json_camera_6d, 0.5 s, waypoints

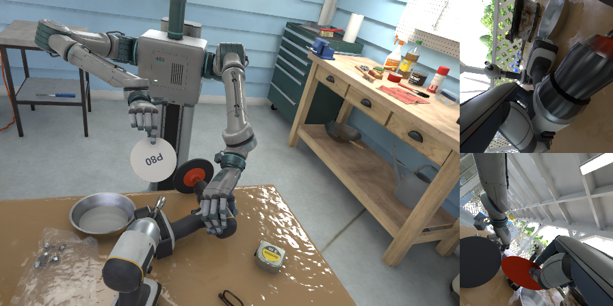R -212 -32 839, 12 98 -15, 39 -19 -90, 0, tips 17 47 121, 16 58 121, 7 34 73, -8 28 64, -17 31 57. L -20 172 753, 20 98 8, 69 -20 69, 57, tips 14 -11 123, 21 -84 123, 5 -82 123, -12 -80 120, -28 -78 107. Camera 1407, 18 -83 -53
{"right": {"position": [-0.212, -0.032, 0.839], "rotation": [0.911, -0.049, 0.410, 0.394, -0.191, -0.899], "gripper": 0.000, "thumb": [0.017, 0.047, 0.121], "index": [0.016, 0.058, 0.121], "middle": [0.007, 0.034, 0.073], "ring": [-0.008, 0.028, 0.064], "little": [-0.017, 0.031, 0.057]}, "left": {"position": [-0.020, 0.172, 0.753], "rotation": [-0.694, 0.079, 0.716, 0.692, -0.201, 0.693], "gripper": 0.057, "thumb": [0.014, -0.011, 0.123], "index": [0.021, -0.084, 0.123], "middle": [0.005, -0.082, 0.123], "ring": [-0.012, -0.080, 0.120], "little": [-0.028, -0.078, 0.107]}}

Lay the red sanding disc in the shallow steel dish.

{"right": {"position": [-0.277, 0.002, 0.768], "rotation": [0.960, 0.028, 0.279, 0.262, -0.435, -0.861], "gripper": 0.000, "thumb": [0.017, 0.059, 0.116], "index": [0.019, 0.045, 0.117], "middle": [0.007, 0.033, 0.072], "ring": [-0.008, 0.028, 0.064], "little": [-0.016, 0.031, 0.057]}, "left": {"position": [-0.023, 0.196, 0.761], "rotation": [-0.744, -0.092, 0.662, 0.667, -0.161, 0.727], "gripper": 0.042, "thumb": [0.014, -0.046, 0.113], "index": [0.022, -0.063, 0.122], "middle": [0.003, -0.063, 0.118], "ring": [-0.011, -0.075, 0.119], "little": [-0.028, -0.078, 0.107]}}
